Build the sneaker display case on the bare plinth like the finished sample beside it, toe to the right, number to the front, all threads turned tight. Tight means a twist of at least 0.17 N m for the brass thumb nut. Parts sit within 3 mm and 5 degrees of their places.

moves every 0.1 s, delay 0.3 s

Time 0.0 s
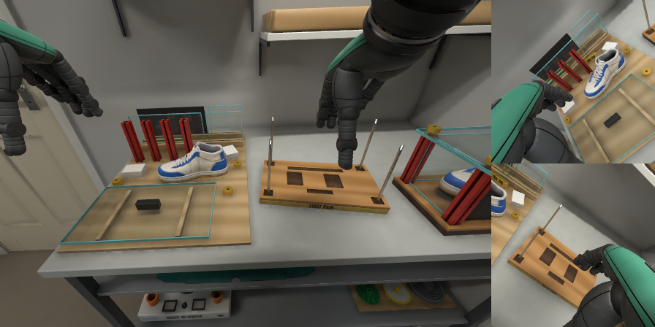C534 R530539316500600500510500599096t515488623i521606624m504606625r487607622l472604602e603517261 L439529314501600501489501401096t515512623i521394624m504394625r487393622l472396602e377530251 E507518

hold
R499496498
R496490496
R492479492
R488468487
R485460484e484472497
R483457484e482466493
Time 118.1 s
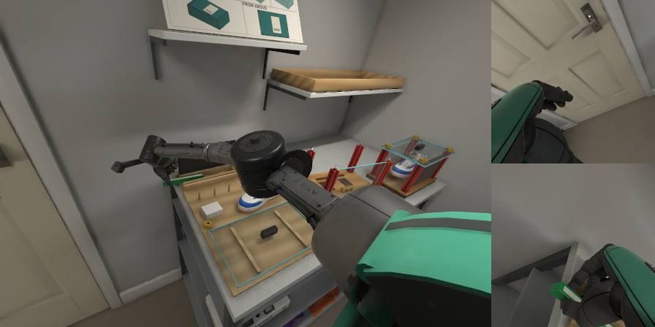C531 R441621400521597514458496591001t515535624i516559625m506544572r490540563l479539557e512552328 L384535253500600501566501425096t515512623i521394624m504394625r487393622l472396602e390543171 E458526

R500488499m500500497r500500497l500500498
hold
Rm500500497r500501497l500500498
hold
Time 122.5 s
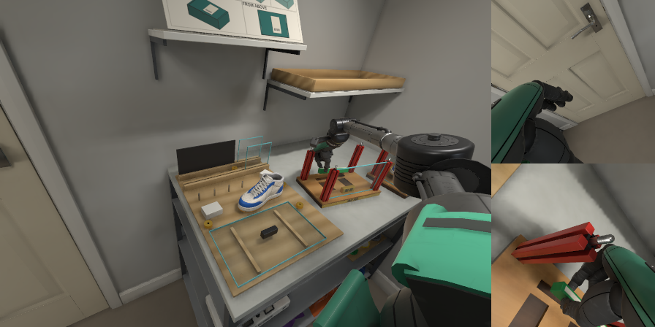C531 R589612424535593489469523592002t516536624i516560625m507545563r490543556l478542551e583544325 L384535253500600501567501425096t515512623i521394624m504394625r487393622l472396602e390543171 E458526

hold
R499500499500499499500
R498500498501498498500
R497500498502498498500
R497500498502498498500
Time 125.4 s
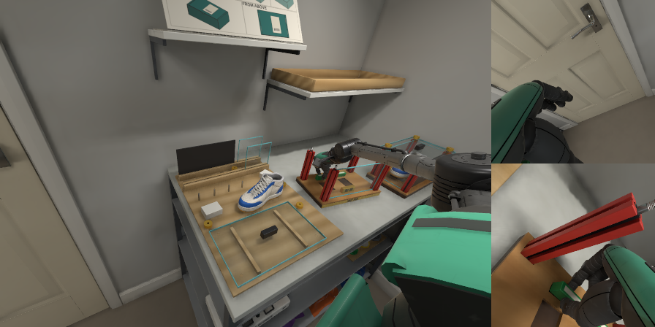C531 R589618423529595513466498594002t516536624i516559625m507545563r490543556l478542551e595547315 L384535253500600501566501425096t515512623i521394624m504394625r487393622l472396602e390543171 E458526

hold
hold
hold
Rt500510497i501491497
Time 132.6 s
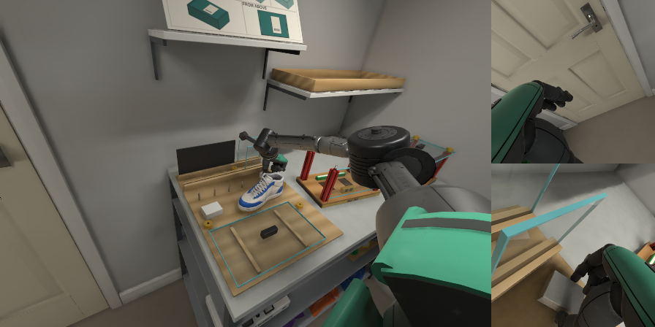C531 R535621422500600503563498578027t515518624i515576625m506544574r490540566l478539559e565546333 L384535253500600501566501425096t515512623i521394624m504394625r487393622l472396602e390543172 E458526

Rt500501500i500498500
Rt500505499i501494499m500500499r500500499l501500499
Rt500509498i501490498m500500497r500500497l501500497
R500496500t500511498i501489498
R500490500t501511498i501489498m500500497r500500497
R498477500m500500497r500500497l500500498
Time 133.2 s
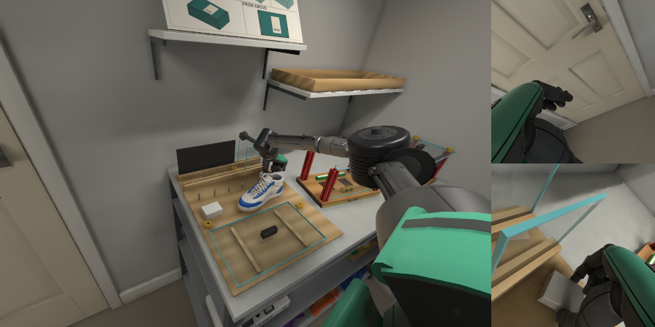C531 R535621422500600503563498578023t515520624i515572625m506544574r490540566l479539559e565546333 L384535253500600501566501425096t515512623i521394624m504394625r487393622l472396602e390543172 E458526

R494464499m500500497l500500498e504488499
R489455496m500500497r500500497l501501498e504483498
R485452491m500500497r500500497l501501498
R485454481
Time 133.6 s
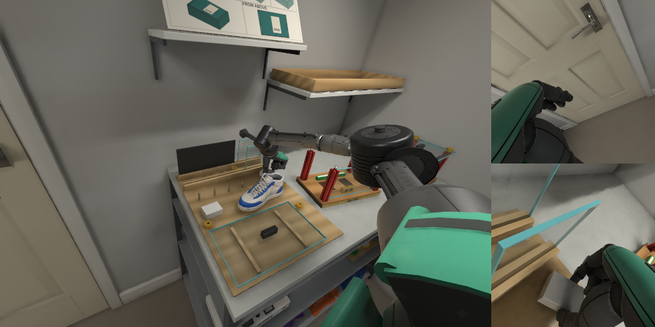C531 R535617422500600503563498578022t515521624i515571625m506544570r490540562l479539556e566545333 L384535253500600501567501425096t515512623i521394624m504394625r487393622l472396602e390543171 E458526

R490460470m500500497r500501497l500500498
R497467460
R503473454
R506477453499500500500m500501498r499501499l500501499
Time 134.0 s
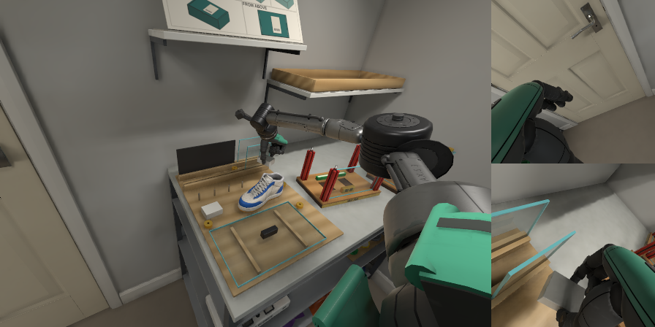C531 R529599418500600503563498578022t515521624i515571625m506544566r491540559l479540553e569539332 L384535253500600501566501425096t515512623i521394624m504394625r487393622l472396602e390543172 E458526

R508479454498501499500
R507480455497501498500
R506482455r500502499l500501499
R504485461
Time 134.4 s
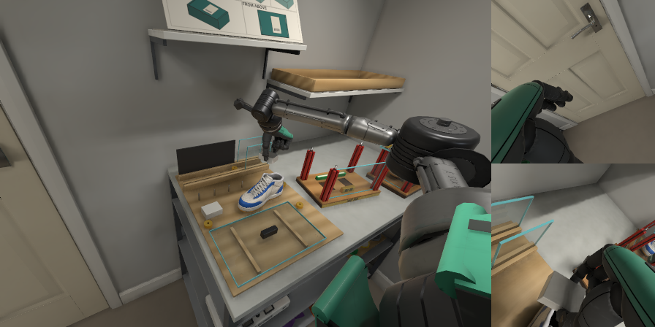C531 R530587401500600504563497578022t515521624i515571625m506544564r490541557l479540552e581538326 L384535253500600501566501425096t515512623i521394624m504394625r487393622l472396602e390543172 E458526

R503491471
R502495483
hold
hold
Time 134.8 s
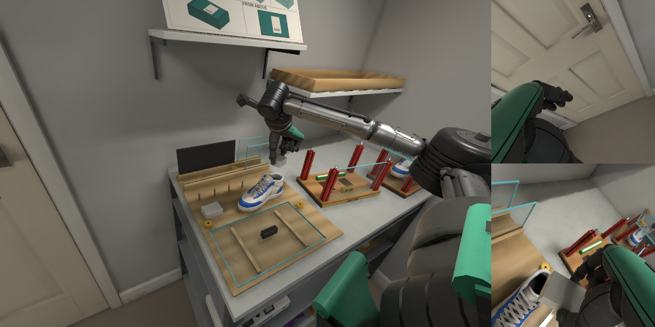C531 R532580384502600502564497577022t515521624i515571625m506545563r490542556l478542551e589541320 L384535253500600501566501425096t515512623i521394624m504394625r487393622l472396602e390543172 E458526

R499500500
hold
hold
B499496500
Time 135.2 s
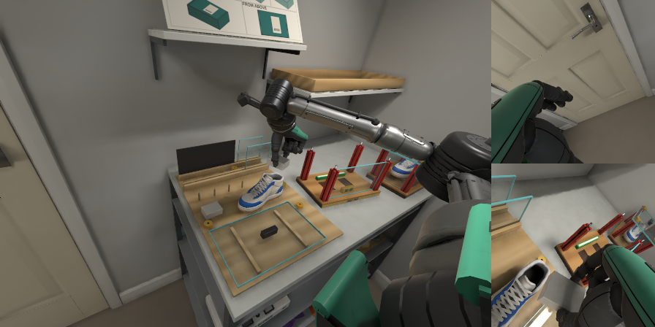C531 R533578380502600502564498577022t515521624i515571625m506545563r490543556l478542551e591541319 L384535253500600501566501425096t515512623i521394624m504394625r487393622l472396602e390543172 E458526

B498488500
B496477500
R504501502 B494468500
B493460500
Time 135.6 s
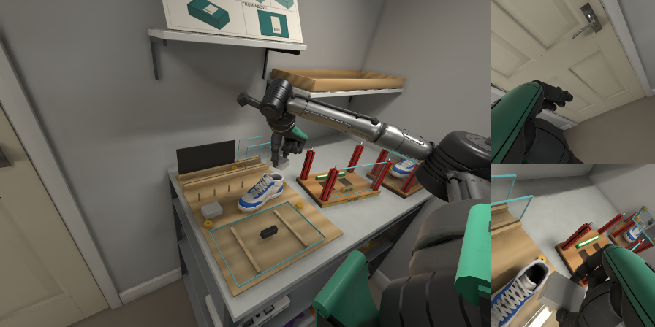C531 R533578380502600501564498577022t515521624i515571625m506545563r490543556l478542551e591541319 L384535253500600501566501425096t515512623i521394624m504394625r487393622l472396602e390543172 E458526

B492454500
B491449500
B490446499
B490445499
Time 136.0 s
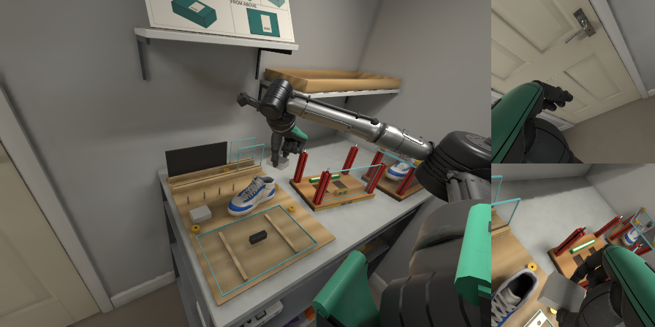C531 R533578380502600501564498577022t515521624i515571625m506545563r490543556l478542551e591541319 L384535253500600501567501425096t515512623i521394624m504394625r487393622l472396602e390543172 E458526

B491446499
B491448500
B492452500
B493458500
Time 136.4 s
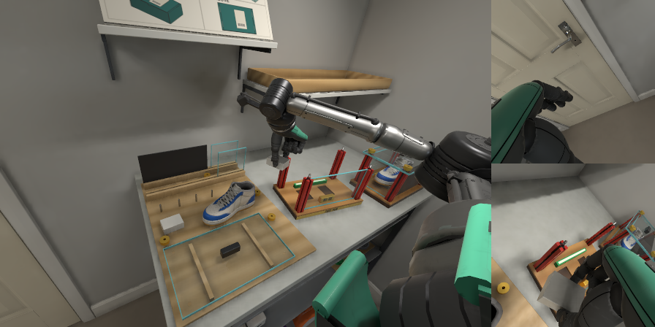C531 R533578380502600501564498577022t515521624i515571625m506545563r490543556l478542551e591541319 L384535253500600501567501425096t515512623i521394624m504394625r487393622l472396602e390543172 E458526

B494466500
B495474500
B497483500
hold
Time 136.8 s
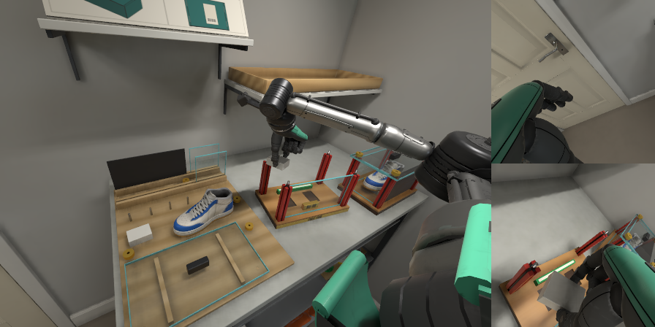C532 R532578380502600501564498577022t515521624i515571625m506545563r490543556l478542551e590541319 L384534253500600501566501425096t515512623i521394624m504394625r487393622l472396602e389543171 E458526

hold
hold
hold
hold
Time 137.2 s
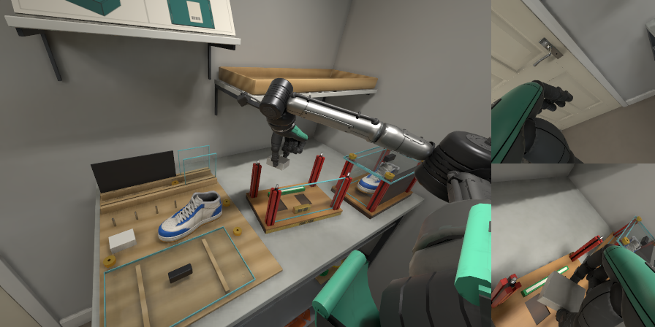C532 R532579380501600501564498577022t515521624i515571625m506545563r490543556l478542551e590541319 L384534253499600501566501425096t515512623i521394624m504394625r487393622l472396602e389543171 E458526

hold
hold
hold
hold
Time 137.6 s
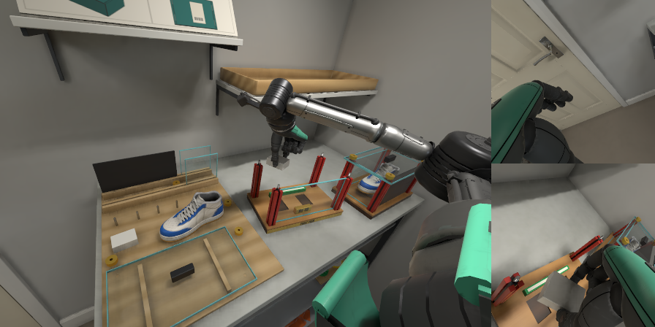C531 R533578380502600501564498577022t515521624i515571625m506545563r490543556l478542551e591541319 L384535253500600501567501425096t515512623i521394624m504394625r487393622l472396602e390543172 E458526

R505504500500502499500
R512511502500505499500
R523521505500510498500
R531529509500514497500
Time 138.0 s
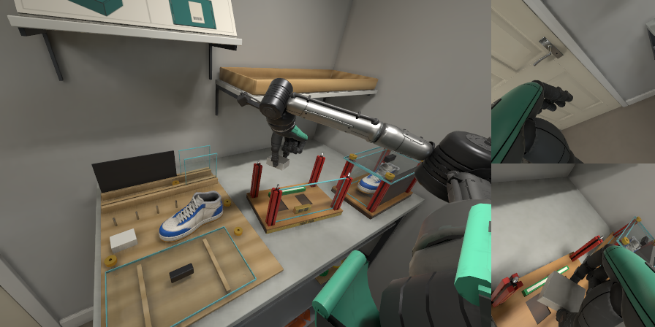C531 R533578380502600501564498577022t515521624i515571625m506545563r490543556l478542551e591541319 L384535253500600501567501425096t515512623i521394624m504394625r487393622l472396602e390543172 E458526

R534535514499516496500
R533537519499517496500
R533538521500517496500
R534538519500517496500
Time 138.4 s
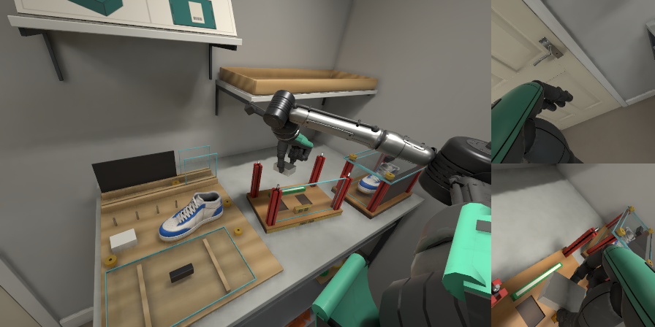C531 R540586382505600501572496569022t515521624i515571625m506545563r490543556l478542551e592543318 L384535253500600501566501425096t515512623i521394624m504394625r487393622l472396602e390543172 E458526

R533538509500517496500
R529537499500516496500
R519531494500512497500
R509522496500508498500
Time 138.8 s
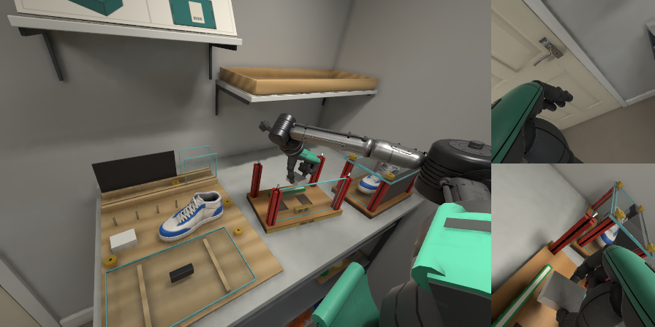C531 R554601389510599498586492550022t515521624i515571625m506545563r490543556l478542551e590544320 L384535253500600501567501425096t515512623i521394624m504394625r487393622l472396602e390543171 E458526

R502510499
R500503500
hold
hold
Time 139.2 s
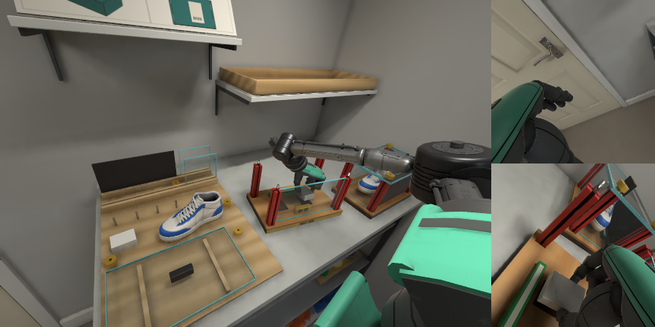C531 R563614388513599496593489534022t515521624i515571625m506545563r490543556l478542551e588545321 L384535253500600501567501425096t515512623i521394624m504394625r487393622l472396602e390543172 E458526

hold
R501499499500501500500
R501499498500502500500
R501502498
R500504499500501500500
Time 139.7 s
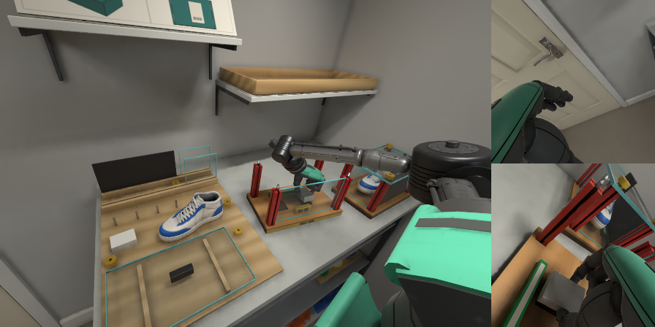C531 R563615388514599496594488533022t515521624i515571625m506545563r490543556l478542551e588545322 L384535253500600501566501425096t515512623i521394624m504394625r487393622l472396602e390543172 E458526

R500505500
R500505500
R498504499
R497502498499500501500
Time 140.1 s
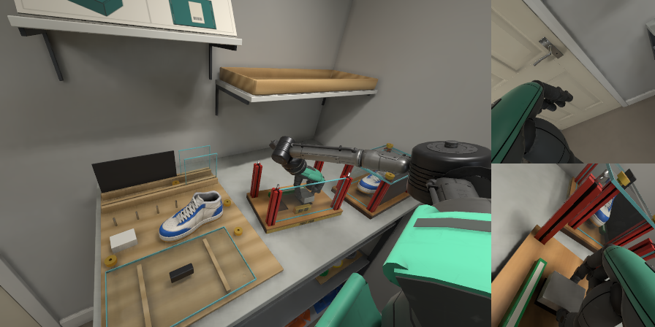C531 R563616388514599495594488531022t515521624i515571625m506545563r490543556l478542551e588546322 L384535253500600501566501425096t515512623i521394624m504394625r487393622l472396602e390543172 E458526

R498500499499500503500
R500501500498500505500
R501501501498500506500
R502501501498500506500
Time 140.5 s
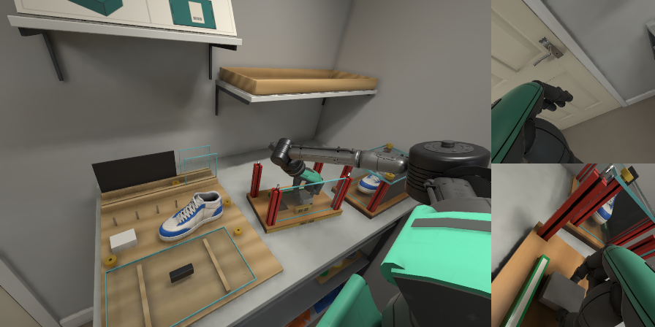C531 R562617387513599495594489531022t515521624i515571625m506545563r490543556l478542551e587546322 L384535253500600501566501425096t515512623i521394624m504394625r487393622l472396602e390543172 E458526

R501501502500500504500
R500501502502500502500
R500501502504500501500
R500501501505500502500t503510499i501488498
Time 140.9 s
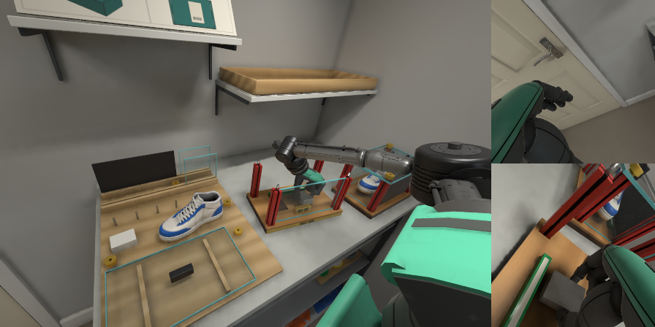C531 R563618388505600492595497531022t515522624i515572625m506545563r490543556l478542551e589546321 L384535253500600501566501425096t515512623i521394624m504394625r487393622l472396602e390543172 E458526

R500501500505500502500
R500502499504500502500
hold
hold
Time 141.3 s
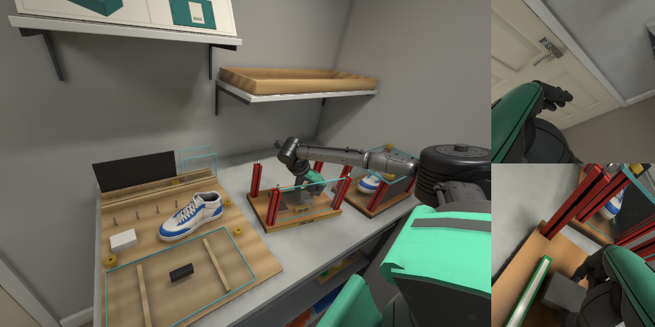C531 R563618388503600497595498531022t514521624i514571625m506545563r490543556l478542551e590546320 L384535253500600501567501425096t515512623i521394624m504394625r487393622l472396602e390543172 E458526

R500500501501500500500
hold
hold
Rt502506499i501495499
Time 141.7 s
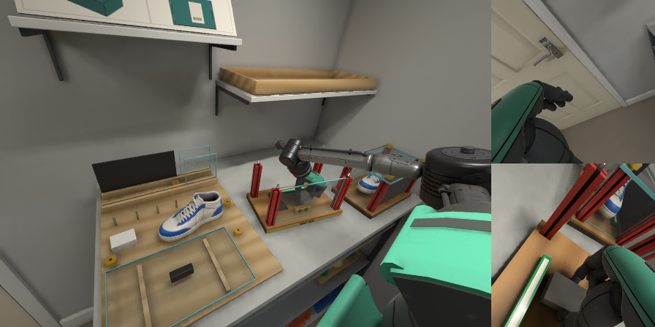C531 R563619388502600500595498531022t514521624i514571625m506545563r490543556l478542551e592546319 L384535253500600501567501425096t515512623i521394624m504394625r487393622l472396602e390543172 E458526

Rt500501500i500501500
Rt500499500
Rt500498500i500501500
Rt500497500i500501500
R500499500t501497500i500503500
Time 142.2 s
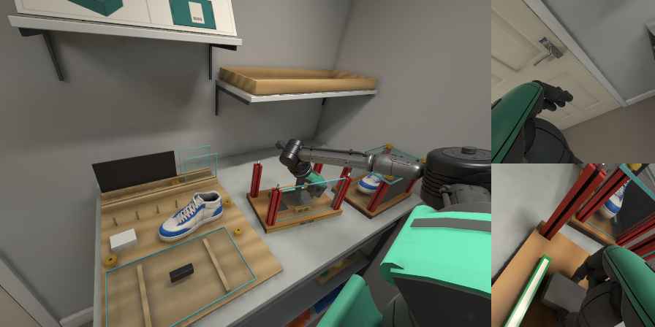C531 R563619388502600500595498531023t514521624i514572625m506545563r490543556l478542551e592546318 L384535253500600501567501425096t515512623i521394624m504394625r487393622l472396602e390543172 E458526

Rt501494500i500507500m500499504r500499504l500498503
Ri501506500m500500506
Rt501497500m500500506r500498507l501498506
Ri501501500m500500506l500500504
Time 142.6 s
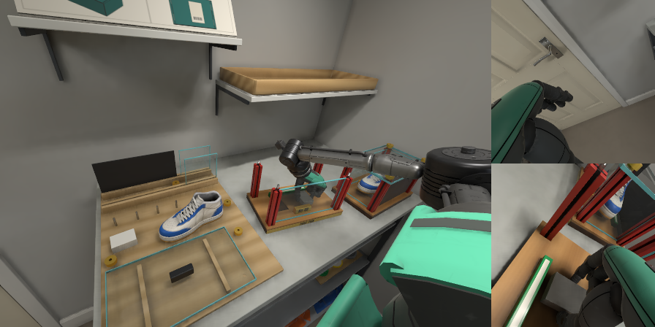C531 R563619388502600500595498531027t514518624i514574625m506545563r490543556l478542551e592546318 L384535253500600501566501425096t515512623i521394624m504394625r487393622l472396602e390543172 E458526

Rm500499505r500500503l500500503
Rm500499504r500500502l500500502
R500499500r500500502
Rm500500501l500500502
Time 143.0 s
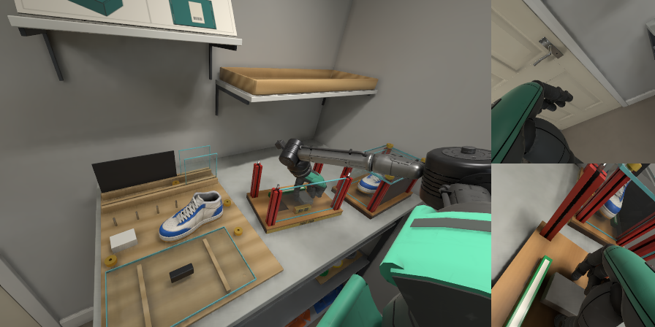C531 R563618388502600500595498531034t515514624i515580625m506544570r490541562l479540556e592546318 L384535253500600501566501425096t515512623i521394624m504394625r487393622l472396602e390543172 E458526

R500494500m500500501r500500502
R500487500r500499501
R499473499500497500500l501499501
R497457498500492501500
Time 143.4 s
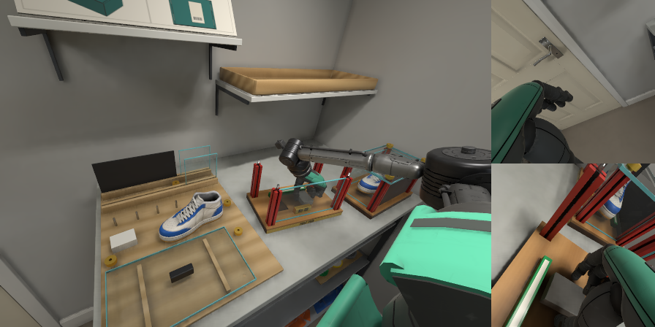C531 R563618388502600500595498531033t515514624i515580626m506543574r490541565l478540558e592546318 L384535253500600501566501425096t515512623i521394624m504394625r487393622l472396602e390543172 E458526

R494446497500488502500
R490441496501485502500
R484444493501482502500
R476449490501481503500e505501493
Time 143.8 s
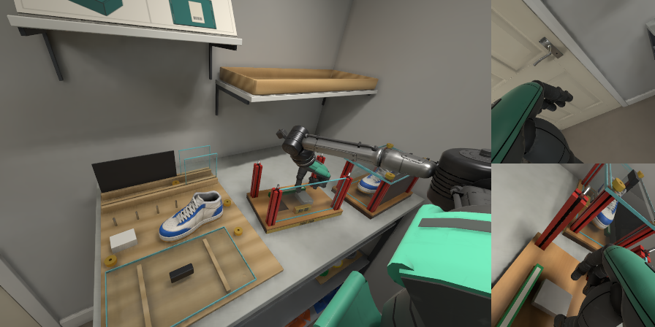C531 R562606388501600501593499538033t515514624i515580626m506543574r490540566l479539560e595546316 L384535253500600501566501425096t515512623i521394624m504394625r487393622l472396602e390543171 E458526

R467458487501480503500e501501498
R458468484501479503500e497499502
R451479482500479503500e494495506
R447489479500480503500e491494510
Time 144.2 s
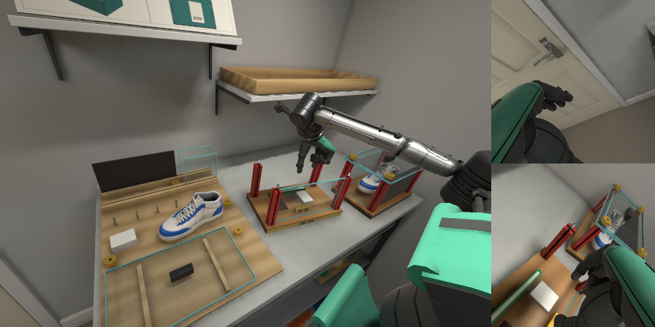C531 R554584385497600502581501559033t515514624i515580626m506543574r490540566l479539560e599545312 L384534253500600501566501425096t515512623i521394624m504394625r487393622l472396602e390543172 E458526

R445499478500481503500
R444506478500481503500
R445511478500482503500
R446514478501482503500
